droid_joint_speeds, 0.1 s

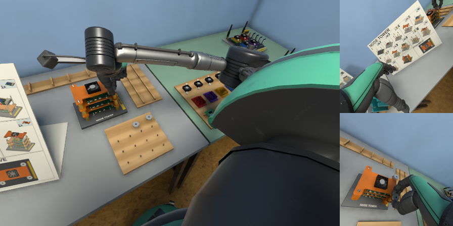R joints 60 55 -58 125 34 -102 87, 482 -222 117, 1 -1 -100, 84 -55 2, 12, tips 12 33 123, 24 57 124, 7 63 125, -10 43 56, -22 42 51. L joints 59 116 -50 127 116 -48 -17, 383 372 213, 0 0 -100, -88 48 0, 96, tips 15 12 123, 21 -106 124, 4 -106 125, -13 -107 122, -28 -104 102. Torso joints 237. Base. Head -46 46. Camera 111 -57 482, 38 -50 -78, -71 -70 10

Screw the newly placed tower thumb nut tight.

[0.05, -0.33, 0.00, -0.24, -0.04, -0.59, 0.58, 1.00, 0.000, 0.000, 0.000, 0.000, 0.000, 0.000, 0.000, 0.000, 0.000, 0.000, 0.000, 0.000, 0.000, 0.000, 0.000, 0.01, 0.02, 0.00, 0.02, 0.01, 0.01, 0.00, 0.00, 0.000, 0.000, 0.000, 0.000, 0.000, 0.000, 0.000, 0.000, 0.000, 0.000, 0.000, 0.000, 0.000, 0.000, 0.000, 0.000, 0.000, 0.000, 0.00, 0.00, 0.00]
